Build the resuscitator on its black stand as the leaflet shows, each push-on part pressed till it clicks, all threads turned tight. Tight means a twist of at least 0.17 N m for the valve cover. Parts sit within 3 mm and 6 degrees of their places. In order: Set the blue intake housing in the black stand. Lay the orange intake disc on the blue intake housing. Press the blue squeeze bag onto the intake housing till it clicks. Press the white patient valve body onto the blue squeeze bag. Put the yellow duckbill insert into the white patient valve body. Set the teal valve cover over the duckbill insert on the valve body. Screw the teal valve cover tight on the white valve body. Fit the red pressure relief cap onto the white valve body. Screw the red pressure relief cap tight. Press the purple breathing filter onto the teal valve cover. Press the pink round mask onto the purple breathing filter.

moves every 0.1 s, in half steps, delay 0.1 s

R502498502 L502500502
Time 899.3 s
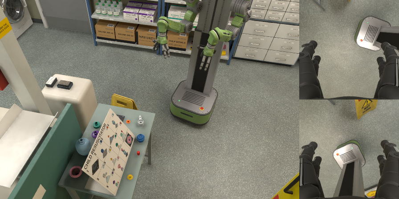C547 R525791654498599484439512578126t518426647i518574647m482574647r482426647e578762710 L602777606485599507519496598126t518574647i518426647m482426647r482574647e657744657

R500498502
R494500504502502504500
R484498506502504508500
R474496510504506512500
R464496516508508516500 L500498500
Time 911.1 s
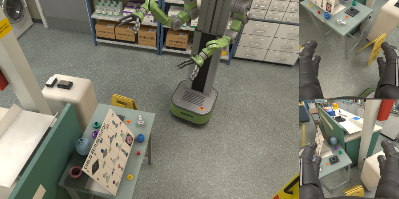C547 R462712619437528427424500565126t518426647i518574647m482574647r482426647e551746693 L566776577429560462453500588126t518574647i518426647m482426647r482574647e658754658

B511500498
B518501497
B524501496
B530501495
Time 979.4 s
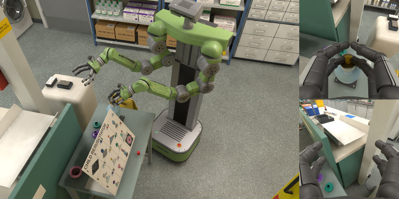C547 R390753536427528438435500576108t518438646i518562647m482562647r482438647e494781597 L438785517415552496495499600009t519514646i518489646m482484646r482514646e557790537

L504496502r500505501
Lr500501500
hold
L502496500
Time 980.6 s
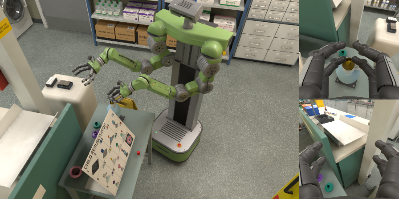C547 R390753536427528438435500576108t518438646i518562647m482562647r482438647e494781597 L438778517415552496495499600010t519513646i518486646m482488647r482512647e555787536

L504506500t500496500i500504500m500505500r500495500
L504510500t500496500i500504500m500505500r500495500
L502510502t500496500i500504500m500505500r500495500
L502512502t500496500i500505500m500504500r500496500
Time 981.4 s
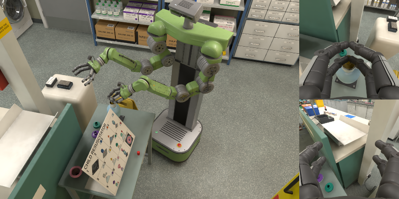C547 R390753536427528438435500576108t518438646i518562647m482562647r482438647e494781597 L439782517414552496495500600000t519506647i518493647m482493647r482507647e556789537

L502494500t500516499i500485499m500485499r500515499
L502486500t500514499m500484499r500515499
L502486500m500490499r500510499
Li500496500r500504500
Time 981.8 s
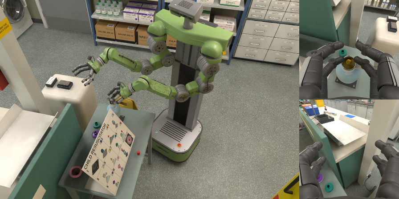C547 R390753536427528438435500576108t518438646i518562647m482562647r482438647e494781597 L438780517415552496495499600027t519522646i518479646m482478646r482522646e555788537

Lm500499500
hold
Rt500505500i500498500m500497500r500503500 L502496500
R504500500502496498500t500511500i500492500m500492500r500508500 L502488502
R504506500504494494500t500513500i500488500m500488500r500512500e488498498 L506478498
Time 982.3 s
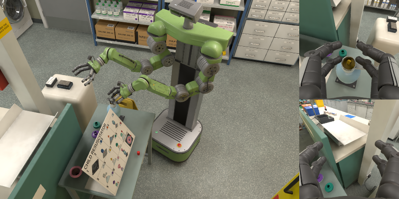C547 R390753536427529437435500576101t518442646i518560647m482560647r482441647e494781597 L438779517415552496495499600029t519523646i518478646m482477646r482523647e555788536

R504532498510486488500i500488500m500488500r500512500 L524464486498494502500
R504564494516480482500i500488500m500488500r500512500 L542452469498486504500
R504574490520476480500t500503500i500488500m500488500r500512500 L561448451500482504500
R506572486522476480500t500504500i500490500m500489500r500510500 L573454439500480504500
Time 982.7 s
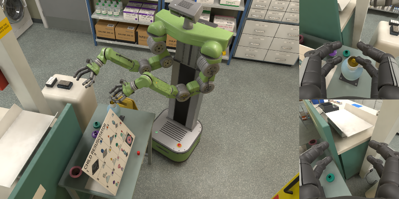C547 R390765535440543433425500566077t518452646i518545647m482545647r482455647e490780596 L446770511414550488487500599029t519523646i518478646m482477646r482523647e558787536

R506566486524476482500t500506500i500495500m500495500r500505500 L579464431500480504500
R508564484524476482500t500508500i500497500m500496500r500504500 L579470425500480504500
R508562482524476482500t500500501i500494499m500495499r500506499 L579476423498480504500
R508558480526476484500t500512499i500477496m500477496r500523496 L579480421498478504500
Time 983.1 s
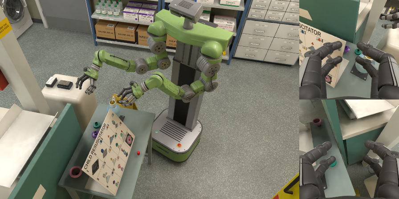C547 R392780531459562433415500552064t518459647i518539647m482538646r482462646e483776594 L463764495415547476473500596029t519523646i518478646m482477646r482523647e566787534

R510556478526476486500t500503500i500499500m500499500r500500501 L579484421498478504500e530512490
R510554476526476486500t500515498i500487498m500486498r500513498 L577486421498478506500
R510552474528476486500t500498501i500511502m500512502r500489502 L577490419498476504500
R512548472528476488500t500497500m500509501 L577490419498476504500
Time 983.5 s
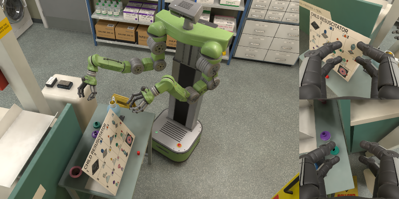C547 R394793526478578441407500536043t518469646i518527645m482527645r482473645e475772589 L479761478419544462457500590029t519523646i518478646m482477646r482523647e573790532

R514550472528476490500i500511501r500489501 L577492419496476504500
R516548470528476492500m500505500 L577494419496476504500
R516548468530476494500 L577496419496476504500
R516548466530476496500 L577498419496476504500
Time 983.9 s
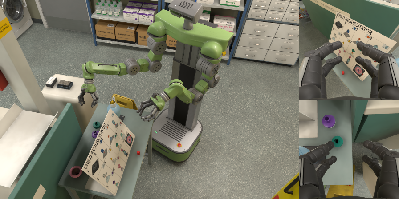C547 R397804520492590457402500518060t518462646i518538646m482538647r482462647e469768581 L495759460425540448443500582029t519523646i518478646m482477646r482523647e579791531

R518546464530476496500 L577498419496476504500
R520546464530476498500 L577498421496476504500
R520546462528476500500 L577498423496476504500
R523546460528476500500 L579498423496476504500
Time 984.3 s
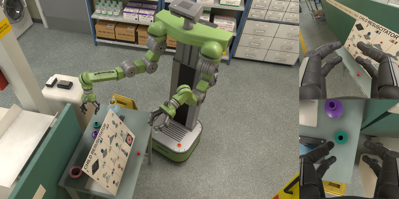C547 R401815513500597477400500500060t518462646i518538646m482538647r482462647e464765570 L512759443434537435430500571029t519523646i518478646m482477646r482523647e582792528

R526544462528478502500 L579498423496476504500
R526542466526480502500 L581498423496476504500
R522538478522482504500 L583496427496478504500
R516530490516486504500 L583494429494478502500
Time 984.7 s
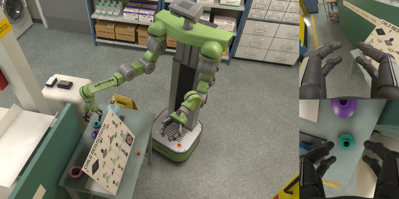C547 R406825506501600496401500485060t518462646i518538646m482538647r482462647e464764560 L529759426444533424419499559030t519523646i518478646m482477646r482523647e585792525

R512518500508492502500 L585492435494476502500
L589488439494476502500
R502498502500500500500 L593484447496478502500
R500498502 L597480459496478502500
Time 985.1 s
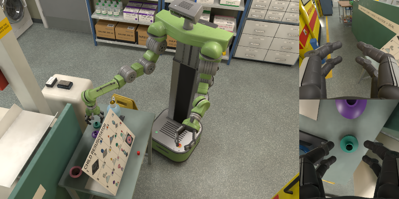C547 R407827506500600500402500481060t518462646i518538646m482538647r482462647e464764558 L548757412457530415411500545030t519523646i518478646m482477646r482523647e588791520

L592480475496482502500
L586484489496486502500
L574494497
L560504499
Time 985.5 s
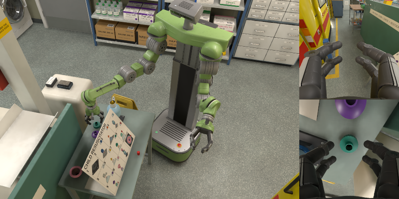C547 R407827506500600500402500481060t518462646i518538646m482538647r482462647e464764558 L567754408465527410407500536030t519523646i518478646m482477646r482523647e592790520

L534504500
hold
L500500502
hold
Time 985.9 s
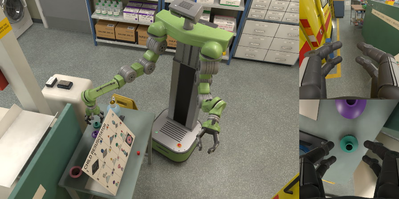C547 R407827506500600500402500481060t518462646i518538646m482538647r482462647e464764558 L571755408465527410407500536030t519523646i518478646m482477646r482523647e594791520

hold
L502498502
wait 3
R500512504e498514498 Le500498498
R500526504
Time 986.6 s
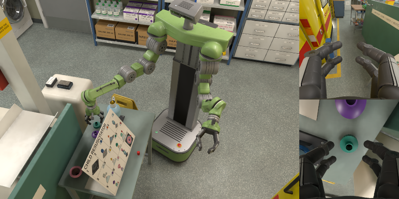C547 R407827506500600500402500481060t518462646i518538646m482538647r482462647e464765558 L571755408465527410407500536030t519523646i518478646m482477646r482523647e594790520

R502534502
R502534500
R502534502
R500528502500502502500t500503500i500497500m500497500r500503500
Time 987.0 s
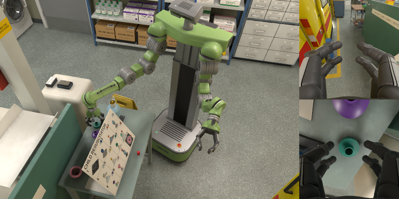C547 R407835506500600500402500481060t518462646i518538646m482538647r482462647e464769558 L571755408465527410407500536030t519523646i518478646m482477646r482523647e594790520

R500520502t500505500i500495500m500495500r500505500
R502516502500500500500
Rt500505500i500495500m500495500r500505500
Rt500505500i500495500m500495500r500505500
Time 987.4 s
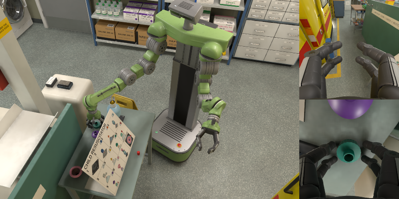C547 R407839506500600500402500482052t518466646i518534646m482534647r482466647e464771558 L571755408465527410407500536030t519523646i518478646m482477646r482523647e594790520

Ri500495500m500495500r500505500
Rt500505500i500495500m500495500r500505500
Rt500505500i500495500m500495500r500505500
Ri500495500m500495500r500505500
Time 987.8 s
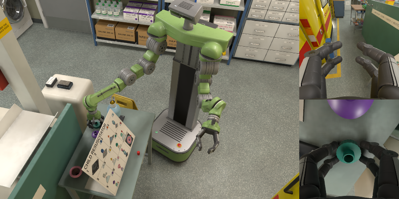C547 R407839506500600500402500482041t518472646i518529647m482528647r482471647e464771558 L571755408465527410407500536030t519523646i518478646m482477646r482523647e594790520

Rt500505500i500495500m500495500r500505500
Rt500499500i500499500m500501500r500505500
Rt500504499i500495499m500494499r500505499
R502498502t500509497i500487496m500486496r500512496
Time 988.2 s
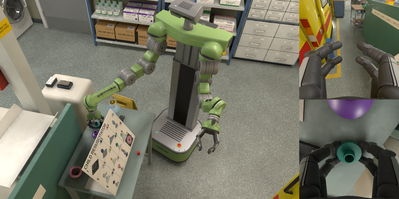C547 R407839506500600500402500482037t519473647i518527647m482528647r482475647e464771558 L571755408465527410407500536030t519523646i518478646m482477646r482523647e594790520

R502488502t500514495i500480493m500478492r500519493e500506500 Le500498498
R502472502t500514496i500480493r500519493
R502450502
R502436502m500480494
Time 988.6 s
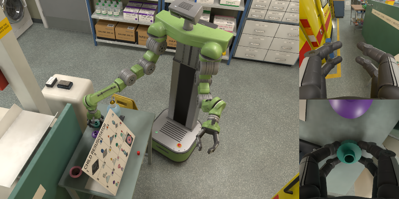C547 R407836506500600500402500482033t519475646i518524646m482525646r482476646e464770559 L571755408465527410407500536030t519523646i518478646m482477646r482523647e594790520

R502454502
R500480502
hold
hold
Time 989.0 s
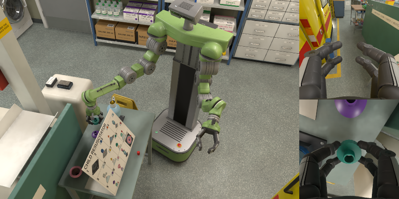C547 R407828506500600500402500482033t519475646i518524646m482525646r482476646e464767558 L571755408465527410407500536030t519523646i518478646m482477646r482523647e594790520

R502500502
hold
R500486500
R492464498
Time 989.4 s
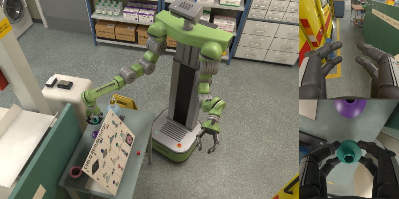C547 R407828506500600500402500482033t519475646i518524646m482525646r482476646e464766558 L571755408465527410407500536030t519523646i518478646m482477646r482523647e594790520

R494456498
R504468504
R512484506
hold
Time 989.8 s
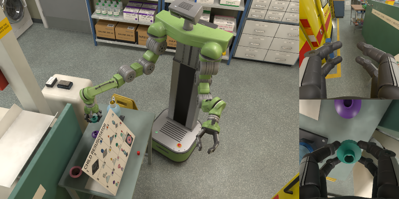C547 R407821506500600500402500482033t519475646i518524646m482525646r482476646e464763558 L571755408465527410407500536030t519523646i518478646m482477646r482523647e594790520

hold
hold
hold
hold
R502496502 L502496502
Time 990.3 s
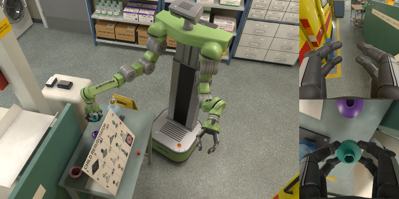C547 R407821506500600500402500482033t519475646i518524646m482525646r482476646e464763558 L571755408465527410407500536030t519523646i518478646m482477646r482523647e594790520

R502488502e500492500 L502488502e500490498
R500478502e500484500 L502478502e500482498
R500468502e498474498 L500468504e500474494
R502468502e498472498 L500468504e500474494
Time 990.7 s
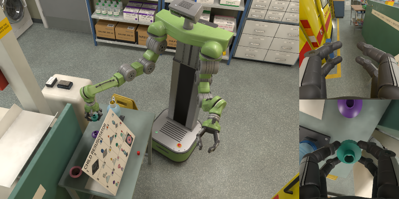C547 R407817506500600500402500482033t519475646i518524646m482525646r482476646e464760558 L571751408465528410407500536030t519523646i518478646m482477646r482523647e594787520

R502470502e500474500 L502470502e500474496
R502472502e500474500 L502474500e500474498
R500472502e498472498 L502472502e500474498
R500472502e498474498 L500472502e500474498
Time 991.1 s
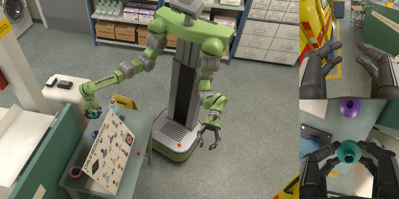C547 R407811506500600500402500482033t519475646i518524646m482525646r482476646e464754558 L571745408465528410407500536030t519523646i518478646m482477646r482523647e594781519

R502474502e500474498 L500472502e500474498
R502472502e500474500 L502472502e500474498
R502476502e500476498 L502476502e500476500
R502474502e500476498 L502476502e500476498
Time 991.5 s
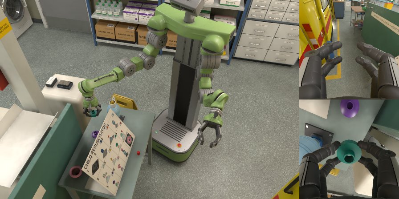C547 R407805506500600500402500482033t519475646i518524646m482525646r482476646e464748558 L571739408465527410407500536030t519523646i518478646m482477646r482523647e594776519

R502476502e500476498 L500476502e500478498
R502476502e500476498 L502476502e500478498
R502478502e500476498 L502476502e500478500
R500474502e498474498 L502472504e500474498
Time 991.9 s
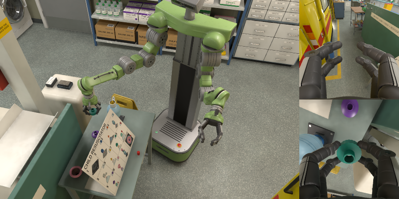C547 R407800506500600500402500482033t519475646i518524646m482525646r482476646e464743558 L571734408465527410407500536030t519523646i518478646m482477646r482523647e594771519

R500474502e498476498 L500474504e500476498
R502474502e500476498 L500476502e500478498
R502476502i501482495m501480494r501519494e500476498 L502476502e500478498
R502476502e500476498 L502476502e500476498
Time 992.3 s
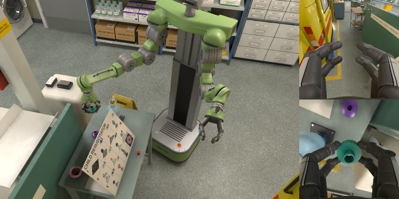C547 R407795506500600500402500482033t519475646i518524646m482525646r482476646e464738558 L571729408465527410407500536030t519523646i518478646m482477646r482523647e594766519

R502476502e498478498 L502476502e500476500
R502476502e500478498 L502476502e500476498
R502476502i501481494m501480494r501519494e498476498 L502476502e500478498
R500476502e498476498 L500476502e500478498
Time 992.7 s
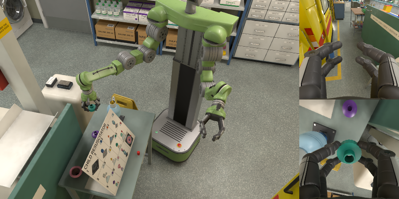C547 R407791506500600500402500482033t519476646i518525646m482525646r482476646e464734558 L571724408465528410407500536030t519523646i518478646m482477646r482523647e594761519

R500476502e498476498 L500476502e500478498
R502476502e500478500 L502478502e500478498
R502476502i501482494m501480494r501519494e500478500 L502478502e500478498
R502476502i501482494m501480494r501519494e500478498 L502476504e500478498
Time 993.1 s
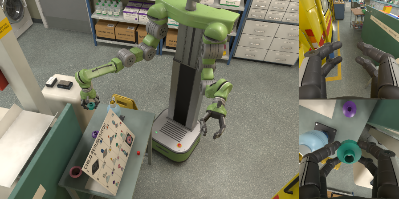C547 R407786506500600500402500482033t519476646i518524646m482525646r482476646e464729558 L571720408465528410407500536030t519523646i518478646m482477646r482523647e594756519

R502476502i501482494m501480494r501519494e498478498 L502476504e500478498
R502478502t499513495i501481494m501480493r501519493e500478498 L502478502e500480498
R502478502i501481494m501480493r501519493e500478498 L500480502e500480498
R502478502i501482494m501480494r501519494e498480498 L500478502e500480498
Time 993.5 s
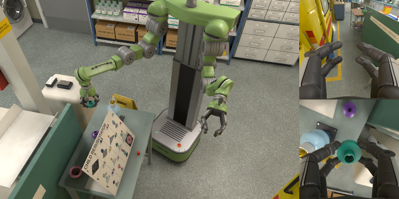C547 R407781506500600500402500482033t519476646i518525646m482525646r482476646e464724558 L571715408465528410407500536030t519523646i518478646m482477646r482523647e594752519

R500478502i501481494m501480494r501518494e498480498 L502478502e500480498
R500480502i501481494m501480494r501518494e498480498 L502480502e500480498
R502480502i501481494m501480493r501518494e500480500 L502480502e500482498
R502480502i501481494m501480493r501518494e500480500 L502480502e500482498
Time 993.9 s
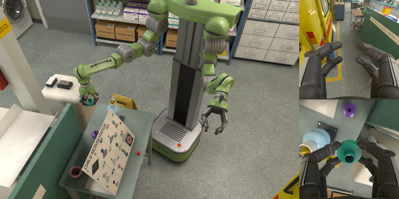C547 R407777506500600500402500482033t519476646i518525646m482525646r482476646e464720558 L571711408465527410407500536030t519523646i518478646m482477646r482523647e594748519

R502478502i501481494m501480493r501518494e500480500 L502478502e500480498
R502478502i501481494m501480494r501518494e500480500 L502478502e500480498
R502480502i501481494m501480494r501518494e500480500 L500482504e500482500
R502482502i501481494m501480494r501518494e500480498 L500482504e500482500
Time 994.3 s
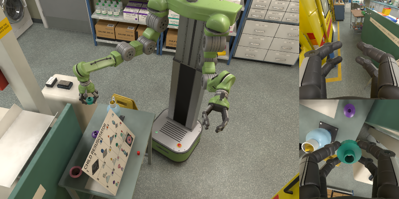C547 R407773506500600500402500482033t519476646i518525646m482525646r482476646e464716558 L571707408465527410407500536030t519523646i518478646m482477646r482523647e594744519

R502480502i501481494m501480493r501518494e498480498 L502480502e500480498
R502478504i501481494m501480493r501518494e498480500 L502478502e500480498
R500478504i501481494m501480493r501518494e498480500 L502478502e500480498
R500480502i501481494m501480493r501518494e498480498 L502480502e500480498
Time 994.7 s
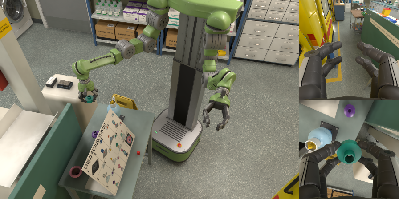C547 R407769506500600500402500482033t519476646i518525646m482525646r482476646e464712558 L571703408465527410407500536030t519523646i518478646m482477646r482523647e594740520

R502482502i501481494m501480493r501518494e500482498 L502482502e500482498
R502488502i501481494m501480493r501518494e500486498 Le500486502
R502494502i501481494m501480493r501518494e500490498 Le500492504
Ri501481494m501480493r501518494
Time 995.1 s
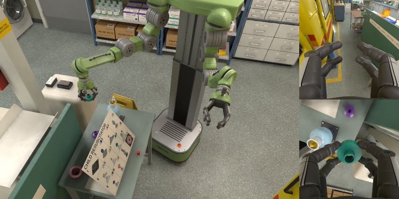C547 R407767506500600500402500482033t519475646i518525646m482525646r482476646e464709558 L571701408465527410407500536030t519523646i518478646m482477646r482523647e594737520

Ri501481494m501480493r501518494
Rt499513496i501481494m501480493r501518494
Ri501481494m501480493r501518494
Ri501481494m501480494r501518494 B499500494
Rt500513496i501481494m501480494r501518494 L502496504 B497500479
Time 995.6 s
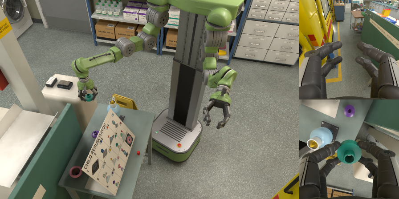C547 R407767506500600500402500482033t518475646i518524646m482525646r482476646e464709559 L571701408465527410407500536030t519523646i518478646m482477646r482523647e594737520

Ri501481494m501480494r501518494 B494499461
Ri501481494m501480493r501518494 B492499446
Ri501481494m501480493r501518494 B491499438
Ri501481494m501480493r501518494 B491500436
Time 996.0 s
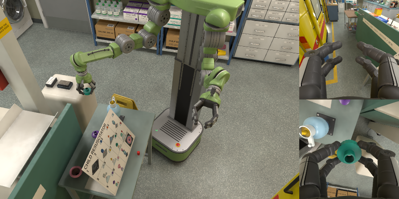C547 R399767528500600501400500494033t519475646i518525646m482525646r482476646e462709577 L550701411454528415412500547030t519523646i518478646m482477646r482523647e585737520

Ri501481494m501480493r501518494 B491499441
Ri501481494m501480493r501518494 L502500498 B493499452
Ri501481494m501480493r501518494 B496500467
Ri501481494m501480494r501518494
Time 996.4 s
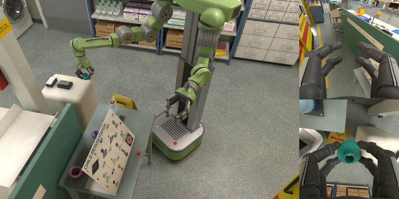C547 R393767560500600500401500510033t519475646i518524646m482525646r482476646e462709594 L522700420441527424421500561030t519523646i518478646m482477646r482523647e575736520

Ri501481494m501480494r501518494
Ri501481494m501480493r501518494
Ri501481494m501480493r501518494
Ri501481494m501480493r501518494
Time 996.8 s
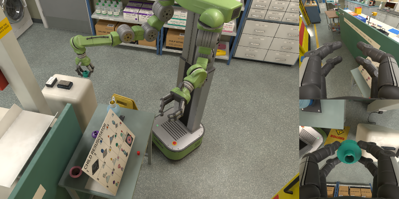C547 R392767561500600500401500511033t519475646i518524646m482525646r482476646e462709594 L520701419441528424421500562030t519523646i518478646m482477646r482523647e575736520

Ri501481494m501480493r501518494
Ri501481494m501480493r501518494
Ri501481494m501480493r501518494
Ri501481494m501480494r501518494
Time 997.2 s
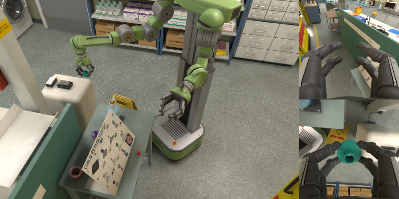C547 R393767561500600500401500511033t519475646i518524646m482525646r482476646e462709595 L520700420441527424421500562030t519523646i518478646m482477646r482523647e575736520

Ri502481494m502480494r502518494
Ri502481494m502480493r502518494
R514500494500496500500i502481494m502480493r502518494
R532506478500490500500i502481494m502480493r502518494e518526490 Le498498498
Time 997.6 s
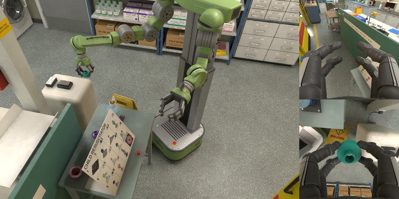C547 R393767561500600500401500511033t519475646i518524646m482525646r482476646e463709594 L520701419441528424421500562030t519523646i518478646m482477646r482523647e575736520

R551514459500480500500i502481494m502480493r502518494e528538482 Le498496498
R565522445500472500500i502481494m502480493r502518494
R571522439500466500500i502481494m502480493r502518494
R571524437500464498500i502481494m502480494r502518494
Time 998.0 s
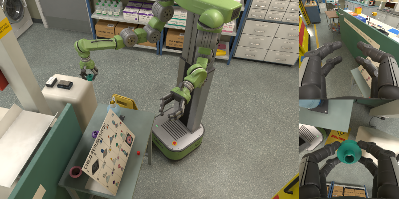C547 R404771552500600501400500495033t519475646i518524646m482525646r482476646e471717591 L520701419441528424421500562030t519523646i518478646m482477646r482523647e575736520

R567520437500462498500i502481494m502480494r502518494
R567514441500462498500i502481493m502480493r502518493
R567510443498462498500i502481494m502480493r502518494
R567506443498462498500i502481494m502480493r502518494
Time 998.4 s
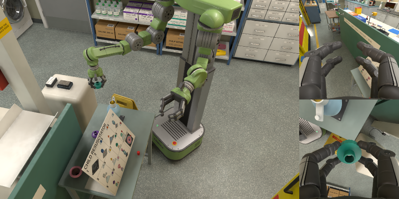C547 R418774538500600501405501467033t519475646i518524646m482525646r482476646e479720586 L520701419441528424421500562030t519523646i518478646m482477646r482523647e575736520

R567502441500462500500i502481494m502480493r502518494
R567502439500464500500i502481494m502480493r502518494
R561506445500468498500i502481494m502480493r502518494
R551512453500474498500i502481494m502480493r502518494
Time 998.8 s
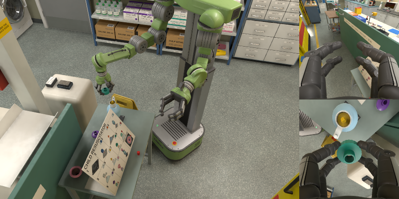C547 R432776525500600501418501443033t519475646i518524646m482525646r482476646e485721581 L520701419441527424421500562030t519523646i518478646m482477646r482523647e575736520

R538518462498480500500i502481494m502480494r502518494
R524520472498486500500i502481494m502480494r502518494
R514518486500492500500i502481494m502480493r502518494
Ri502481494m502480493r502518494
